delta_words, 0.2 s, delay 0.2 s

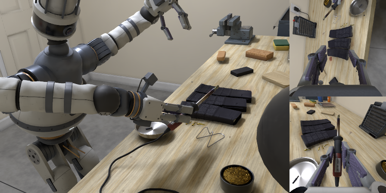R 66 399 713, 79 44 42, 52 -13 -84, 20. L 90 253 1036, 31 76 -57, -78 55 31, 60. Camera 499, -4 43 90, 100 9 0

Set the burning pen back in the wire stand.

R right 22 down 17 near 18 tipaway 1 cw 5 tipleft 12 close 20 L away 2 tipaway 0
